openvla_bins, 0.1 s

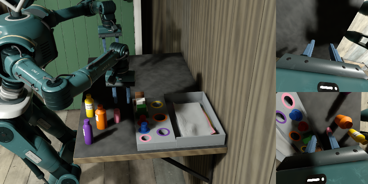R -63 31 1276, 4 87 50, -100 0 8, 40. L -133 -210 1581, 3 87 50, -99 10 -11, 49. Base. Camera 1608, -3 -87 -50

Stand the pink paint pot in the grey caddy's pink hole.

121 124 133 128 130 129 93 128 128 128 128 128 128 113 128 128 128
